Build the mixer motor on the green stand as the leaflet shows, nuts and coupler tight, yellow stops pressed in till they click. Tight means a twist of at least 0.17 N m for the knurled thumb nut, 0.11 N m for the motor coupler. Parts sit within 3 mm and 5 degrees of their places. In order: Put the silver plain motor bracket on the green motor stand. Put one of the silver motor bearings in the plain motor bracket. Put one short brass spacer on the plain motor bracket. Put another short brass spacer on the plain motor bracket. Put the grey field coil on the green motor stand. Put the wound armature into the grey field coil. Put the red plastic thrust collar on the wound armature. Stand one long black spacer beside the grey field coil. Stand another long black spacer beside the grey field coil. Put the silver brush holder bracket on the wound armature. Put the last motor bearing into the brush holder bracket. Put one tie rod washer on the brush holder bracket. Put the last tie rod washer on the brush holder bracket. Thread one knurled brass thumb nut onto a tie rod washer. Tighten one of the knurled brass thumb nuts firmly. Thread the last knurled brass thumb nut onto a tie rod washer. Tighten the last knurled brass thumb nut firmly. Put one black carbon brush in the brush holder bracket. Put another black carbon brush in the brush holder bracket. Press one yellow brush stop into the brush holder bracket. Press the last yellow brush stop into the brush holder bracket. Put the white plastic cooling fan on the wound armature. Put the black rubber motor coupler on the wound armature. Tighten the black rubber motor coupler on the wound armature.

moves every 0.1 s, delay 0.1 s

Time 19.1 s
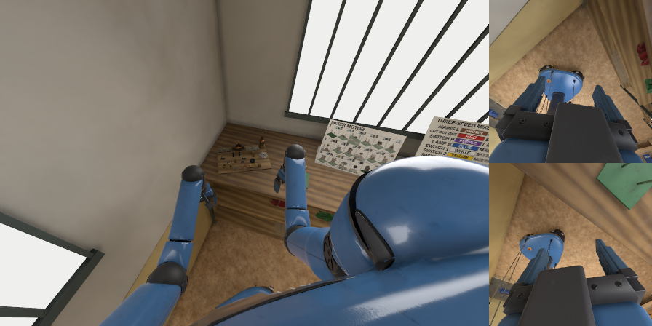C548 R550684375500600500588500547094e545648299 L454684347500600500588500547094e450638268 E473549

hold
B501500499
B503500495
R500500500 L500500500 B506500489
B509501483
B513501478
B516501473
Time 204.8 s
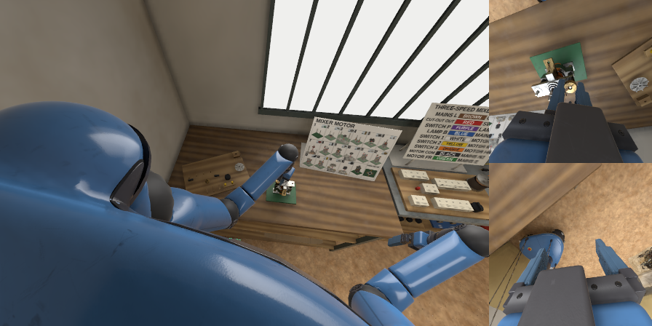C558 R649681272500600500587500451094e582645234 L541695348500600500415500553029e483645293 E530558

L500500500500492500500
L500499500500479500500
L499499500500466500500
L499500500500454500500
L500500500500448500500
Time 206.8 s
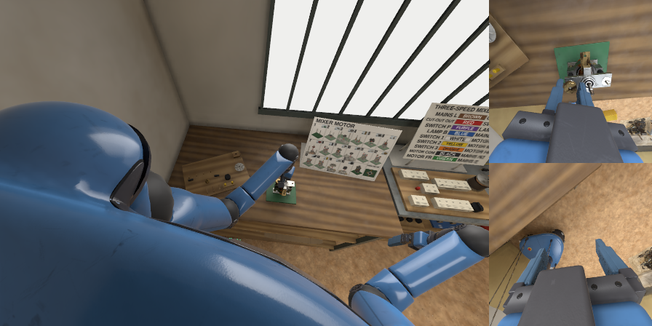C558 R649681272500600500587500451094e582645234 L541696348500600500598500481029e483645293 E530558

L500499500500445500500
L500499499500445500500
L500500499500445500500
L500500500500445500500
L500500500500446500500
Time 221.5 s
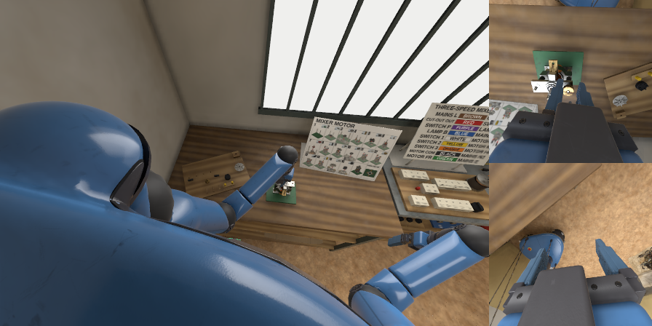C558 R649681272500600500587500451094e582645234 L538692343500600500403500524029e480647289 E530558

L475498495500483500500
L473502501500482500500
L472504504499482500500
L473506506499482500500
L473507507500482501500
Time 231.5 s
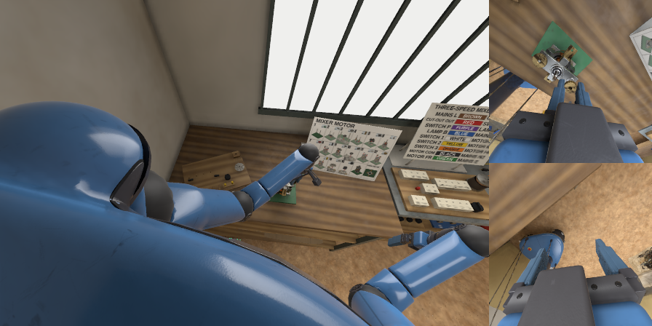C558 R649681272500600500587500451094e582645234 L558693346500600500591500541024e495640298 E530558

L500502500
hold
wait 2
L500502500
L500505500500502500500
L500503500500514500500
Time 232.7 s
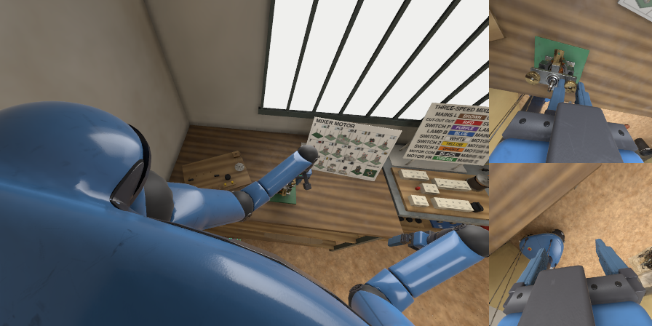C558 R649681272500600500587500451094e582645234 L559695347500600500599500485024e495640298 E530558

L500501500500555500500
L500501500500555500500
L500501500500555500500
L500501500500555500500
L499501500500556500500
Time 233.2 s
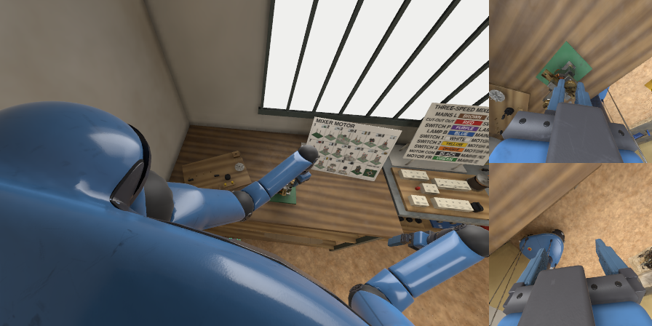C558 R649681272500600500587500451094e582645234 L559695347500600500537500407024e496640298 E530558

L499501500500555500500
L499501500500555500500
L499501500500555500500
L499501500500555500500
L500501500500555500500
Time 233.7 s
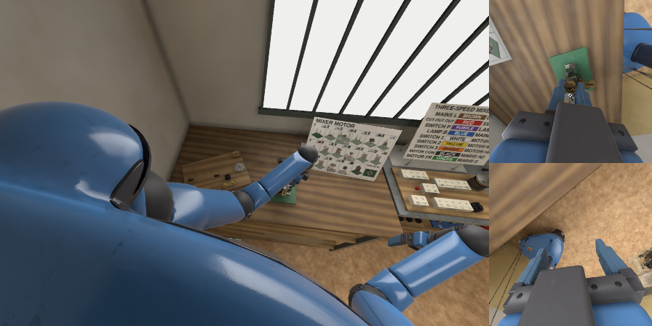C558 R649681272500600500587500451094e582645234 L559695346500600500438500422024e495640298 E530558

L500501500500555500500
L500501500500554500500
L500501501500554500500
L500501501500553500500
L500501501500545500500
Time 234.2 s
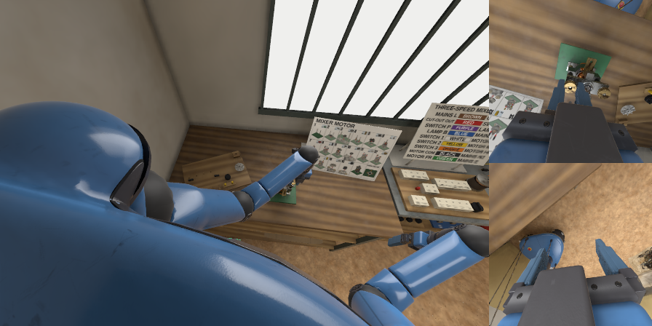C558 R649681272500600500587500451094e582645234 L559695346500600500401500514024e496640298 E530558

L500501501500535500500
L500501500500519500500
L500501500500506500500
hold
hold
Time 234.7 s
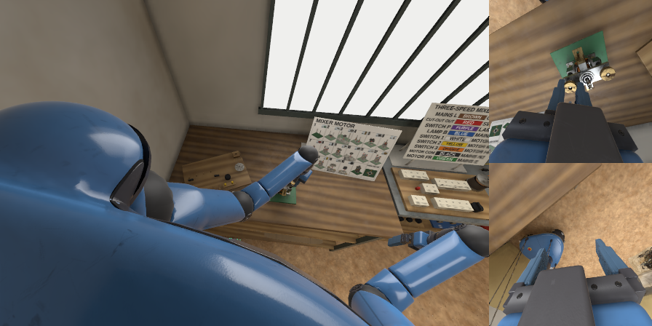C558 R649681272500600500587500451094e582645234 L559695346500600500422500562024e495640298 E530558

L500501500500499500515
L500501500500499500505
hold
hold
hold
hold
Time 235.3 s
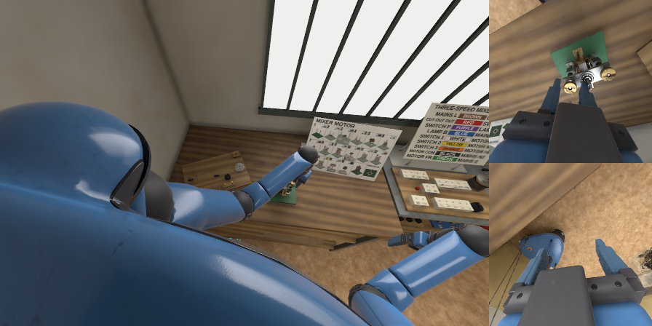C558 R649681272500600500587500451094e582645234 L559695346500600500422500562030e495640297 E530558

L500499500
hold
L500499500500493500500
L500500500500480500500
L500500500500466500500
L500500500500454500500
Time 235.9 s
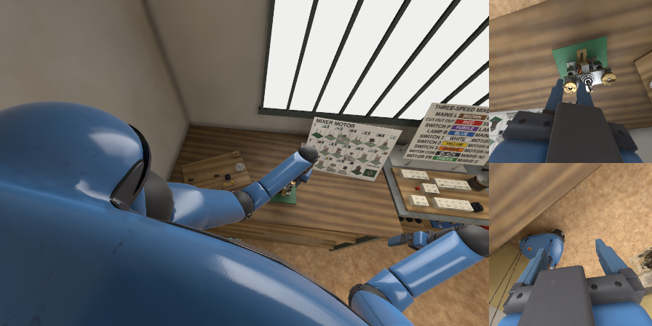C558 R649681272500600500587500451094e582645234 L559695346500600500410500544029e495640298 E530558

L499499500500447500500
L499499500500445500500
L500500500500445500500
L500500500500446500500
L500500500500445500500
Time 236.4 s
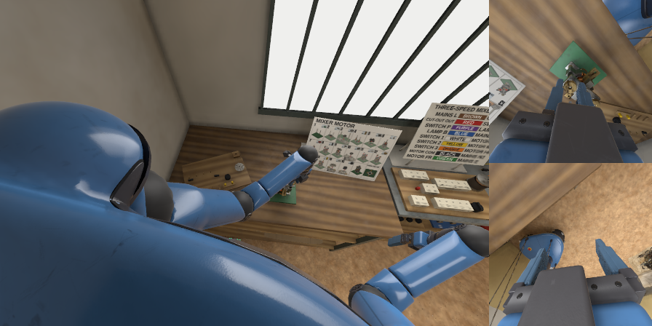C558 R649681272500600500587500451094e582645234 L559695347500600500420500440029e495640298 E530558

L500500499500445500500
L500500499500445500500
L500499500500445500500
L500499500500446500500
L500499500500445500500
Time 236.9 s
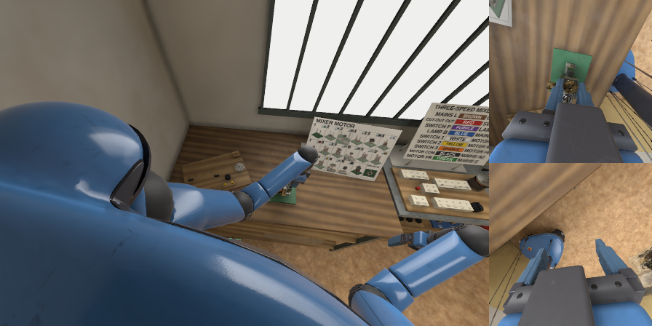C558 R649681272500600500587500451094e582645234 L559695346500600500502500400029e495640298 E530558

L500500500500445500500
L500500500500445500500
L500500500500446500500
L500500500500445500500
L500499500500445499500
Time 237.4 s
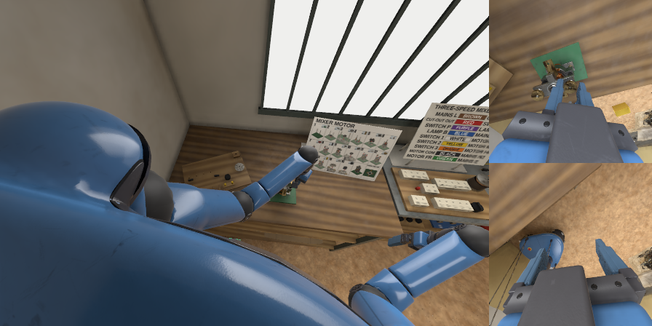C558 R649681272500600500587500451094e582645234 L559695346500600500587500451029e495640298 E530558

L500499500500445499500
L499500500500445500500
L500500500500446500500
L500500499500446500500
L500500500500445500500
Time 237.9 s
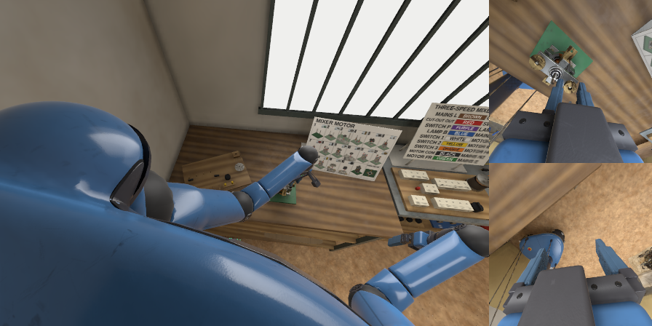C558 R649681272500600500587500451094e582645234 L559695346500600501586500550029e495640297 E530558

L500499500500445500500
L500499500500445499500
L500500500500450499500
L499500500500459500500
L500499500500473500500
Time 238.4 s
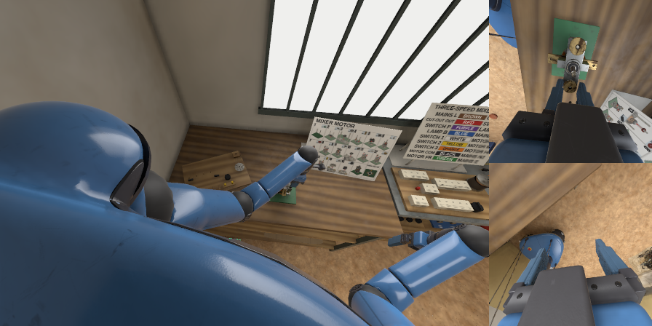C558 R649681272500600500587500451094e582645234 L559695346500600500505500600029e495640297 E530558

L500499499500488500500
hold
hold
L500500500500501500471
hold
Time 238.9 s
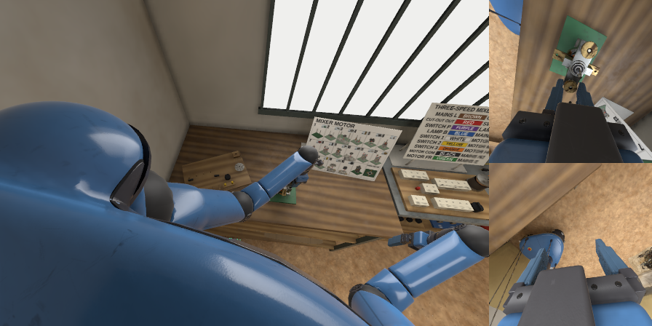C558 R649681272500600500587500451094e582645234 L559695346500600500488500599029e495640297 E530558

hold
hold
hold
hold
L500500500500507500500
L500500500500520500500
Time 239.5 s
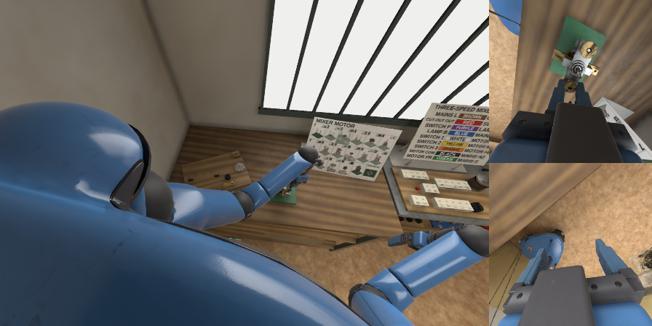C558 R649681272500600500587500451094e582645234 L559695346500600500489500599024e495640297 E530558

L500500500500534500500
L500500500500546500500
L500500500500553500500
L500500500500555500500
L500500500500555500500
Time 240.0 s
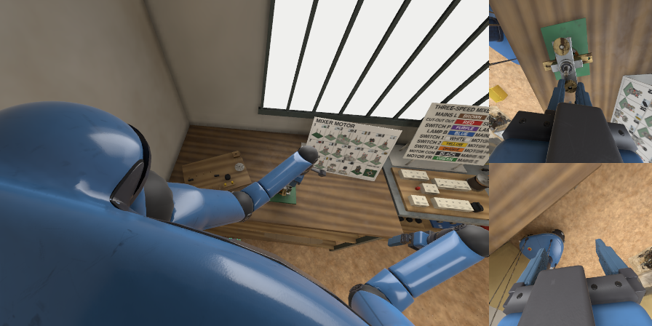C558 R649681272500600500587500451094e582645234 L559695346500600500555500584024e495640298 E530558

L500500500500555500500
L500500500500555500500
L500500500500555500500
L500500500500554500500
L500500500500555500500
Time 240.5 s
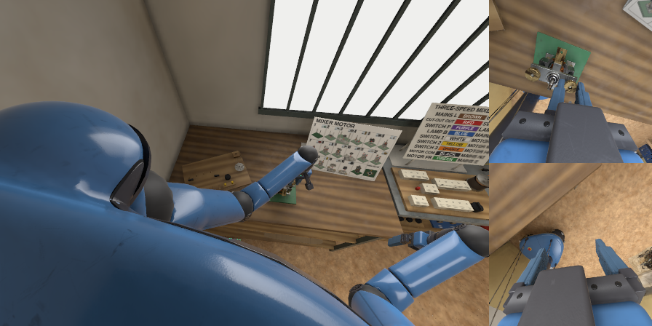C558 R649681272500600500587500451094e582645234 L559695346500600500599500485024e495640298 E530558

L500500500500555500500
L500500500500555500500
L500500500500555500500
L501500500500555500500
L501500500500555500500
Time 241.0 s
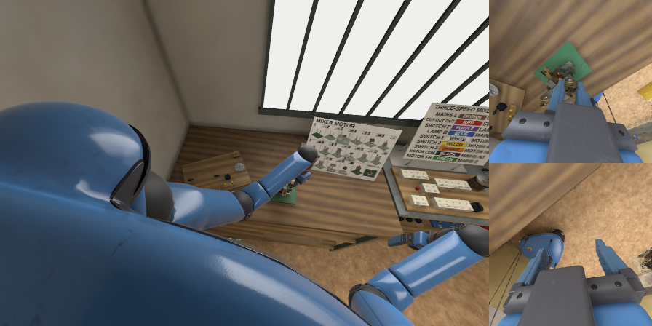C558 R649681272500600500587500451094e582645234 L559695346500600500546500411024e495640298 E530558

L501500500500555500500
L501500500500555500500
L500500500500555500500
L500500500500554500500
L500500500500555500500
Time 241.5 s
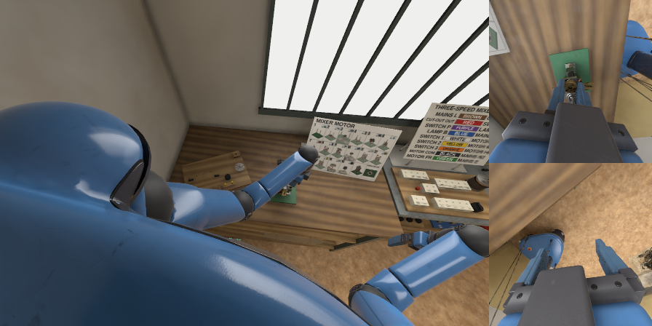C558 R649681272500600500587500451094e582645234 L559695346500600500446500416024e496640298 E530558

L500500499500555500500
L500500499500555500500
L500500499500555500500
L500500499500555500500
L500500499500550500500
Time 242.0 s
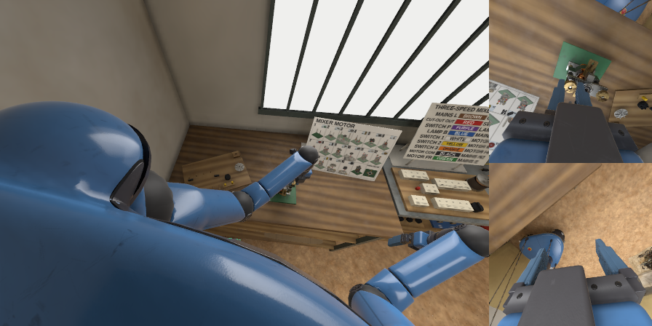C558 R649681271500600500587500451094e582645234 L559695346500600500401500514024e495640297 E530558

L500500499500540500500
L500500499500527500500
L500500499500512500500
hold
hold
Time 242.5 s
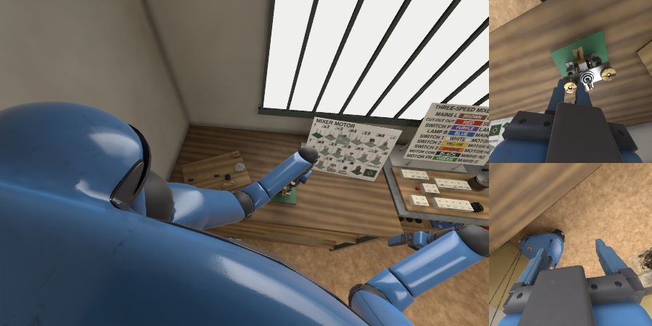C558 R649681272500600500587500451094e582645234 L559695346500600501421500562024e495640297 E530558

L500500500500500500514
L500500500500500500505
hold
hold
hold
hold
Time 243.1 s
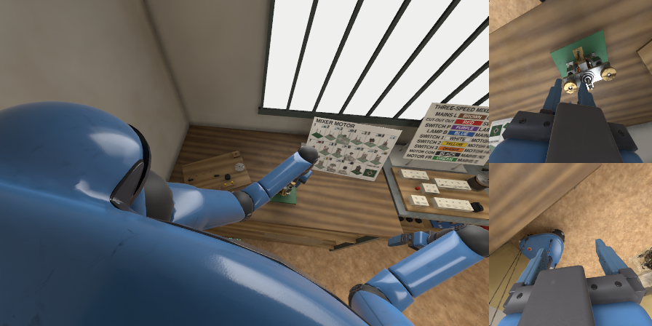C558 R649681272500600500587500451094e582645234 L559695346500600501422500562029e495640298 E530558

L499499500500498500500
L499499499500486500500
L500500499500472500500
L500500500500459500500
L500500500500450500500
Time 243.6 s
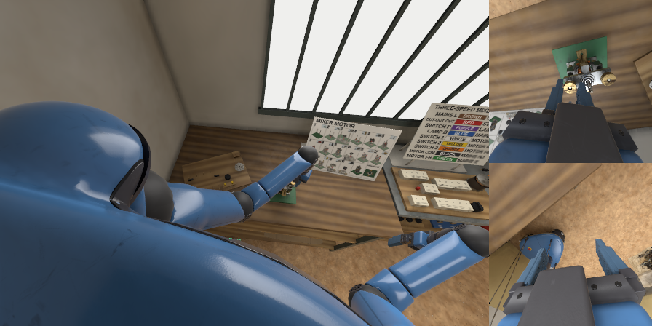C558 R649681272500600500587500451094e582645234 L559695346500600500410500544029e495640297 E530558

L500500500500446500500
L500499500500446500500
L500499500500445500500
L500500500500445500500
L500500500500446500500
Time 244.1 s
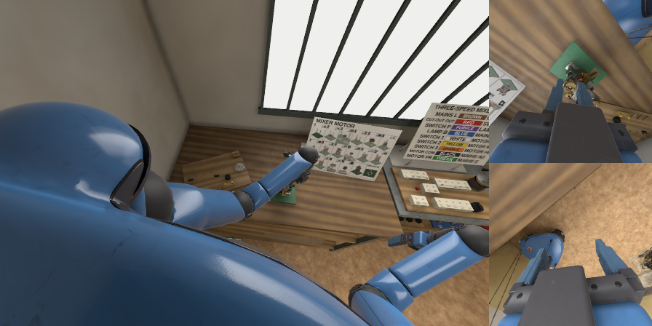C558 R649681272500600500587500451094e582645234 L559695346500600500415500448029e495640298 E530558

L500500500500445500500
L500500500500445499500
L500500499500445499500
L499500499500445500500
L500499500500446500500
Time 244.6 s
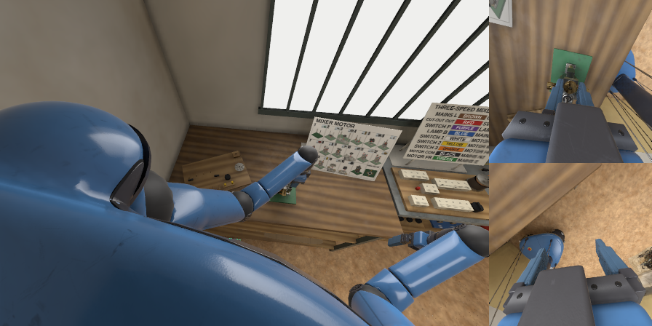C558 R649681272500600500587500451094e582645234 L559695346500600500502500400029e495640297 E530558

L500499500500446500500
L500499500499445500500
L500500500500445500500
L500500500500445500500
L500500499500445499500
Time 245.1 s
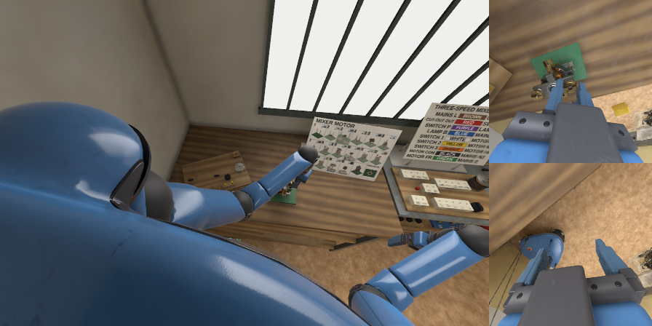C558 R649681272500600500587500451094e582645234 L559695346500600500587500451029e495640298 E530558

L500500500500445500500
L499500500500445500500
L500499500500446500500
L500500500500445500500
L500499500500445500500
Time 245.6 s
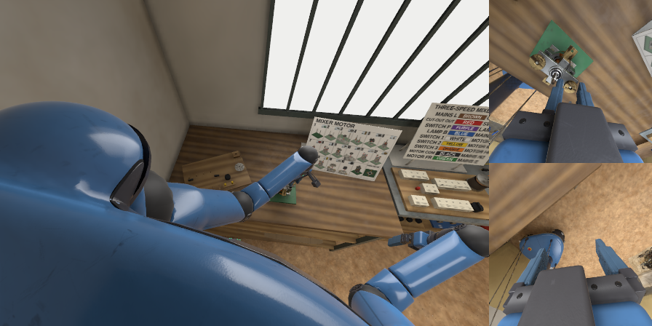C558 R649681272500600500587500451094e582645234 L559695346500600500586500551029e495640298 E530558

L500500500500445500500
L500500500500447500500
L499500500500455500500
L499500500500465500500
L500500499501480500500
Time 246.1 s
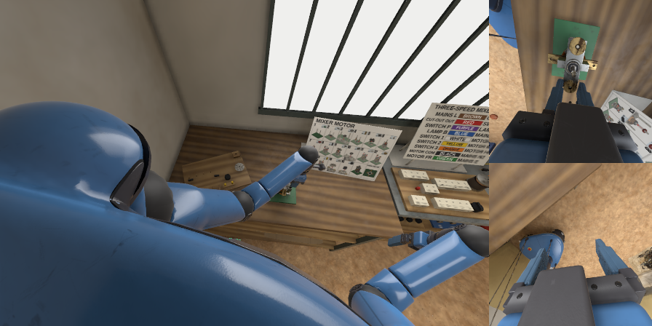C558 R649681272500600500587500451094e582645234 L559695346500600500506500600029e495640298 E530558

hold
L500499500
L500499501500501500471
hold
hold
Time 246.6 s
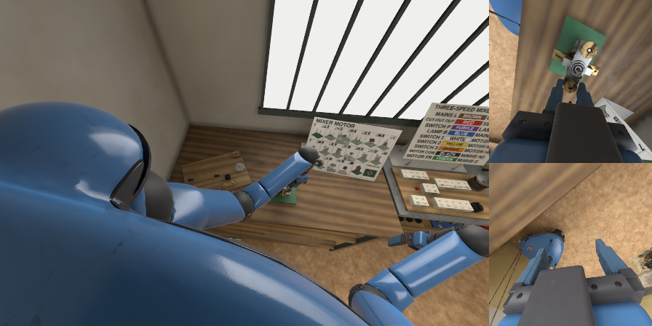C558 R649681272500600500587500451094e582645234 L559695346500600501489499599029e495640298 E530558

hold
hold
hold
L499500500500502500500
L499500500500513500500
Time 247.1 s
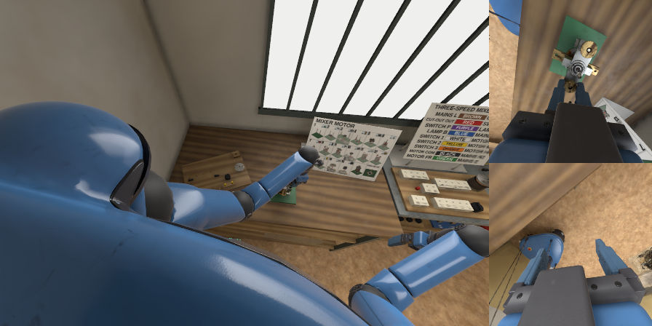C558 R649681272500600500587500451094e582645234 L559695346500600501489499599024e495640298 E530558

L499500500500527500500
L499500500500541500500
L500500500500550500500
L500500500500554500500
L500500500500555500500
